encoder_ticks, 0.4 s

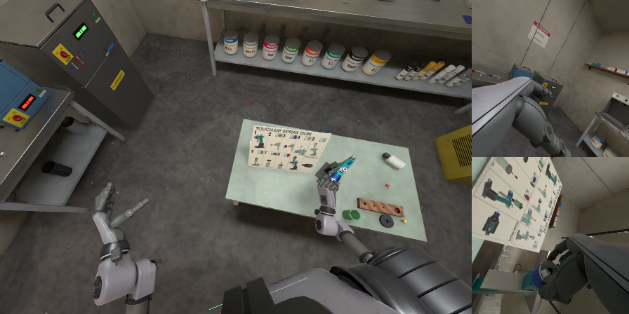R joints -37 28 67 -128 -70 102, 232 -527 199, 45 -89 1, 82 42 39, 25, tips 14 19 124, 23 73 126, 5 44 63, -12 43 56, -28 41 51. L joints -40 23 139 -36 -25 121, 383 286 451, 78 -52 -36, -61 -76 -22, 96, tips 15 12 123, 26 -105 124, 5 -106 125, -16 -106 122, -40 -102 103. Torso joints 711. Base. Head -18 69. Camera 213 -17 958, 34 -11 -93, -31 -95 0
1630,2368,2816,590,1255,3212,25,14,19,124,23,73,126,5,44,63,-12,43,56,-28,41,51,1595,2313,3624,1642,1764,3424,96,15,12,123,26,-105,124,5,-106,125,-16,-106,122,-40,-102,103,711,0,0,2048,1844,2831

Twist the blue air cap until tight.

1813,2278,2543,623,948,3676,10,17,29,123,22,62,124,5,44,63,-12,43,55,-28,41,51,1596,2311,3625,1644,1764,3420,96,15,12,123,26,-105,124,5,-106,125,-16,-106,122,-40,-102,103,711,0,0,2048,1845,2830
